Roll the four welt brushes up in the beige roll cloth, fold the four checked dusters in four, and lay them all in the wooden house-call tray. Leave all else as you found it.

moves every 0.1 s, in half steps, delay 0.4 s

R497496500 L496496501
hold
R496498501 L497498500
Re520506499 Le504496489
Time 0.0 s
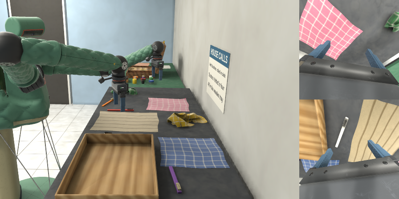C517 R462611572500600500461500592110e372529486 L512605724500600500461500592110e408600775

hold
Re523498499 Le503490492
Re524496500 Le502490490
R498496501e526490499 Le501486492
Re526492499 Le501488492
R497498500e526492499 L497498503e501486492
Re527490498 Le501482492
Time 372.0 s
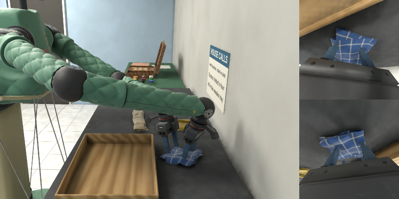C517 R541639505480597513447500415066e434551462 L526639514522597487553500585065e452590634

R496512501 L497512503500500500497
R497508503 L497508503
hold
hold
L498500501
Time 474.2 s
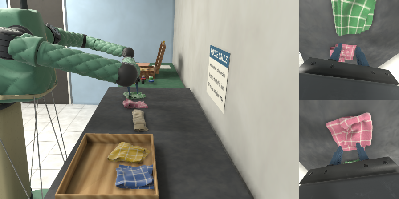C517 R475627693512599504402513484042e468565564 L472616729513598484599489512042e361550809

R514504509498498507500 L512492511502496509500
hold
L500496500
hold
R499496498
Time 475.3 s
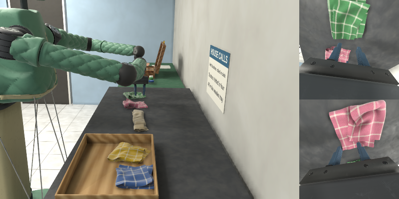C517 R483631698499600500402499481046e467567573 L479616736500599486598503517045e369554807

hold
R493526514
R491552529500502500500
R489566536
R491560529499502498500
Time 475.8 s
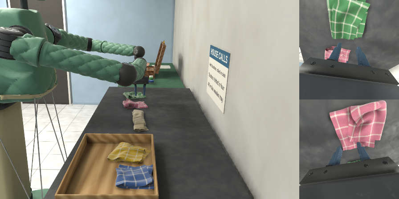C517 R483631698499600500402499481046e467567572 L479616736500599486598503517045e369555806

R492540515
R497520503
R497508497e496504514
R497504497
hold
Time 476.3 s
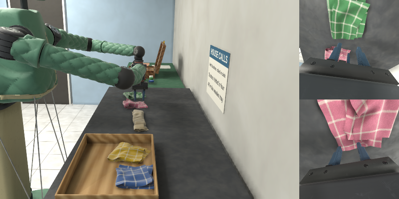C517 R481644705499600499402499482046e463575581 L479616736500599486598503517045e370555806

hold
hold
hold
R496502498502500499495
hold
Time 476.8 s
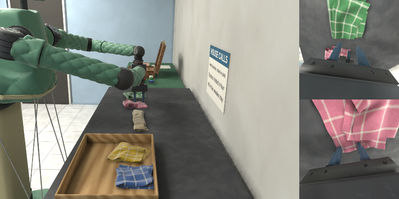C517 R481646705500600499402500482046e463574581 L479616736500599486598503517045e370555806

R493502498500500500495
R493504498500500500495
R493502498
R495502497502500499495
R493504498
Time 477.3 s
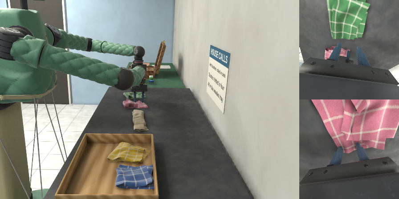C517 R481646705500600499402500482040e463575581 L479616736500599486598503517045e370555806

R492504497500500500495
hold
R495502497500500500495
R493502498
R493502498500500500495
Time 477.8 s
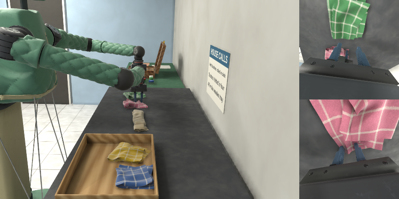C517 R480646705500600500402500482027e463575581 L479616736500599486598503517045e370555806

R492502497
R493502495503500500495
R492502497
R493504495500502500497
R495504497
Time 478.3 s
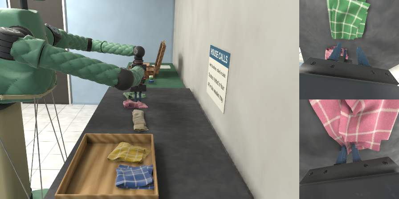C517 R479646705500600499402500482017e463575581 L479616736500599486598503517045e370555806

R495504497500500500497
R492502497
R492502497500500500497
hold
hold
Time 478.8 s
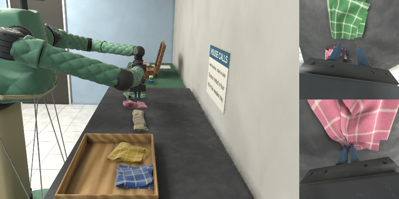C517 R479646705500600500402500482006e463575580 L479616736500599486598503517045e370555806

hold
hold
R497502497500500500505
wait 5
R499486496 L501490504496502498504
R500466494 L506486510490502498500
R505442493 L510482515483504499500
R506428492 L513478515480504499500
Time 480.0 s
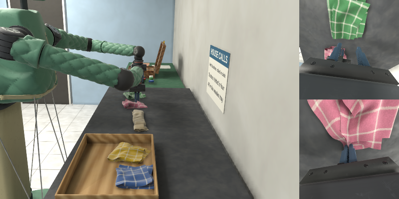C517 R478646705500600499402500482003e463575580 L479616736500599486598503517045e370555806

R509422492e510462505 L514476517480504499500
R511420491e510458505 L514474517477506498500
R512420490e508462503 L517474517475506498500
R516416488502500499500e508464501 L519474515475506498500
R519416486e509462498 L518478508476504497500
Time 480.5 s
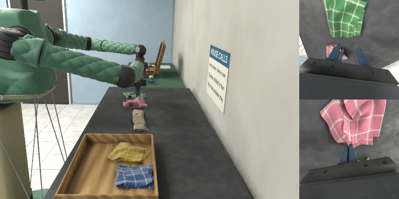C517 R480632704500600500402500482003e466568578 L482612740500596472599504514049e367553807

R525410483503502497500e509460495 L517478501476504497500
R525410481503502497500e509458495 L516478497477502498500
R527410479503502495500 L516480491477502498500
R528412481503502495500 L515480487477502498500
R528412481503504495500 L518480484476502497500
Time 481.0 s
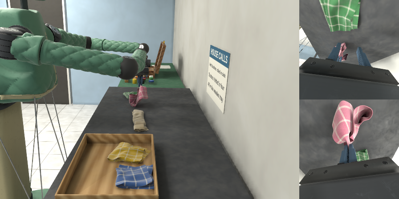C517 R485611701501600501402501483003e469557574 L487606743500587451600504508049e366552808

R530418479503502495500 L518480481476502497500
R528424481505502496500 L517480480476502497500
R528426481505502496500e503462495 L519478479476502497500
R528428481503502495500 L520480477476502497500
R530428479505502493500 L517480474476502497500
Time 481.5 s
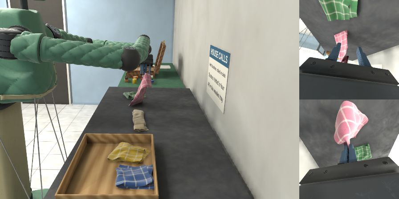C517 R493589696506600504401506485003e471546569 L492602740500576434600504505049e369556806

R531428478505502493500 L517480474476502497500
R534426478505502493500 L519480473476502497500
R534428478505502493500 L517482474477502498500
R533432477505502493500 L516482476479502497500
R531434478505502493500e500468500 L514482477480500499500
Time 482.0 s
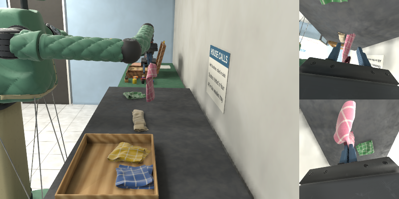C517 R501571691510599508402511487003e472536563 L498598735500559420600502502049e373562804

R528440481505502493500e500468503 L513484478482500497500
R527442482505502493500 L510486478485500498500
R524450482505502493500 L510488481486500499500
R521458484503502495500 L510488484489500499500
R516470488502500496500 L505490485490500498500
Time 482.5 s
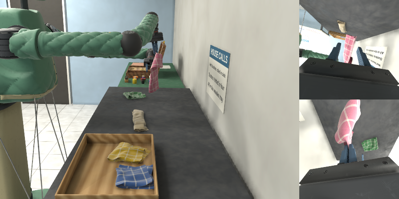C517 R510554687516598511402517489003e472527559 L503594729500544410600501501049e377568801

R511476491 L504492489493500498500
R503486495500500497500 L499494493
L499494496
hold
hold
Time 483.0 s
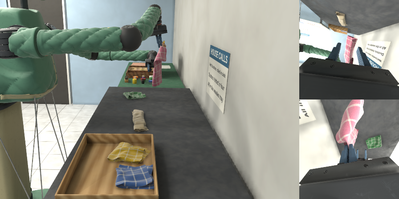C517 R516545683520597514403521490003e472522557 L505592725501534406600500501049e379572799

hold
hold
R496498495
L496496495
R496496495
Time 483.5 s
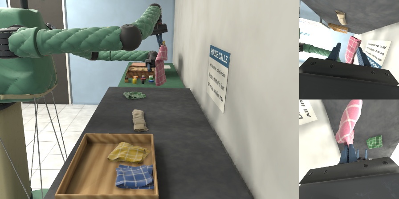C517 R516545683521597514403522491003e472522557 L505592725500534406600500501049e380572799

L496496498
hold
hold
hold
hold
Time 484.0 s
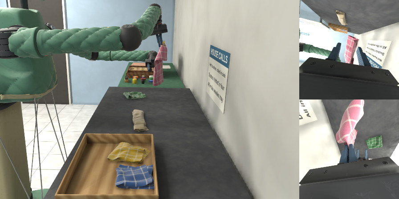C517 R516545683521597514403522491003e472522556 L505592725500534406600500501049e379572799

hold
hold
hold
hold
hold
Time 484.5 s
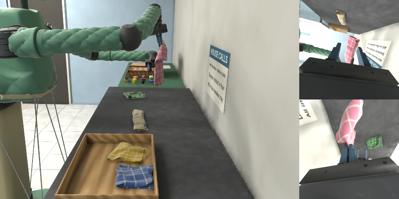C517 R516545683521597514403522491003e472522556 L505592725500534406600500501049e379572799

hold
hold
hold
hold
hold
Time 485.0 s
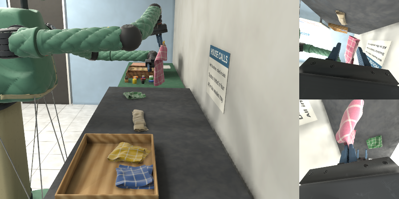C517 R516545683521597514403522491003e472522556 L505592725500534406600500501049e379572799

hold
hold
hold
L506496489497500500504e528514486
L517494480494500500508
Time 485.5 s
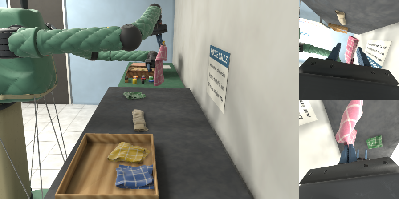C517 R516545683521597514403522491003e472522556 L505592725500534406600500501049e379572799

L526494469493500501500
L531494460492500499504
L533494456492500499500
L530494452492500499504
L525494449492500499500
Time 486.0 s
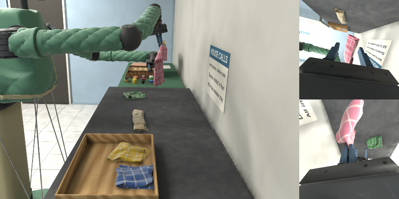C517 R516545683521597514403522491003e472522556 L509592721500531405600500500057e383574797

L522496446492500499500e545530466
L515496444492500499500
L511494440490500501500
L509494437492498499500
L506494439494498500500
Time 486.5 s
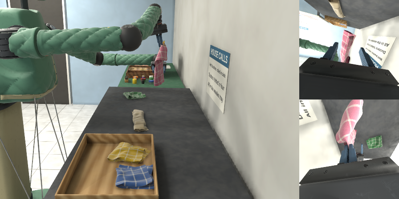C517 R516545683521597514403522491003e472522556 L517591709500523403600500500065e392582790

L501496443e529518475
L498498449e527514476
L499498453e526514478
L497498457e523518477
L499496469e523514480
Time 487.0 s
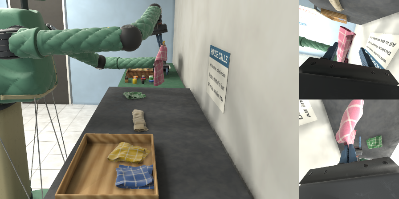C517 R516545683521597514403522491003e472522557 L519591694500517402600501500065e397587785

L497498476e520510483
hold
L498496494
L497496497
hold
